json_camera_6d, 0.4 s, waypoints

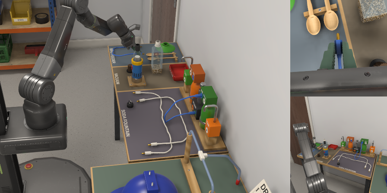R -36 -251 2239, 53 65 55, 2 64 -77, 13. Base. Camera 1209, 3 -80 -60
{"arm": {"position": [-0.036, -0.251, 2.239], "rotation": [0.849, -0.417, -0.325, 0.017, 0.637, -0.771], "gripper": 0.013}, "base": [0.000, 0.000, 0.000]}

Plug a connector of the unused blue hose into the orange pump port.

{"arm": {"position": [-0.021, -0.393, 2.157], "rotation": [0.861, -0.074, -0.502, -0.279, 0.758, -0.590], "gripper": 0.000}, "base": [0.000, 0.000, 0.000]}
